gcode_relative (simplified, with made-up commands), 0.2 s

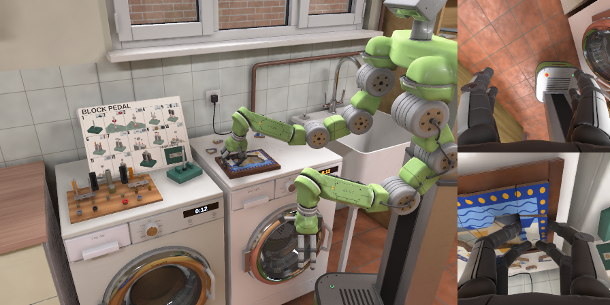R 639 -222 887, 21 -33 -92, 94 33 10, 37, tips 18 -25 147, 18 28 147, -18 10 144, -18 -12 144. L 380 257 811, 0 0 -100, 0 -100 0, 126, tips 18 74 147, 18 -74 147, -18 -74 147, -18 74 147. Base. Camera 567 1179 1603, 5 -90 -43, -100 -5 -1

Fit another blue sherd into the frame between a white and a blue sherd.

T1 G91 G1 X0.0 Y0.0 Z0.0 A-0.5 B-0.1 C0.0 S36.4
T1 M100 (thumb) 0.0 -7.1 2.0
T1 M100 (index) 0.0 10.1 2.0
